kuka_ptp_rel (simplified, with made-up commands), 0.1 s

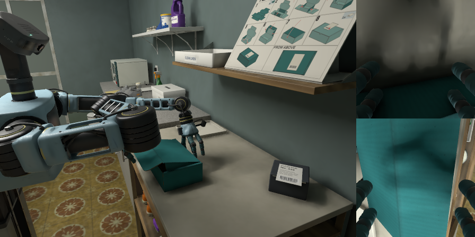R joints 98 22 -93 128 -116 94 104, 401 -10 1011, 55 2 -84, -84 -2 -55, 96, tips 19 -56 131, 19 56 131, -19 56 131, -19 -56 131. L joints 80 4 -73 41 -95 77 -54, 625 -5 939, 7 -34 -94, 1 -94 35, 80, tips 18 48 131, 19 -48 131, -19 -48 131, -19 48 131. Torso joints 694. Base. Camera 243 -801 1403, 35 88 -33, 93 -38 -4

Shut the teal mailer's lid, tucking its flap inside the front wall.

R: PTP_REL {A1 0.01, A2 0.62, A3 -0.02, A4 -0.34, A5 -0.13, A6 -0.70, A7 -1.28}
L: PTP_REL {A1 0.00, A2 -0.03, A3 0.00, A4 -0.05, A5 0.00, A6 0.00, A7 -0.02}
L: GRIP(80.0)
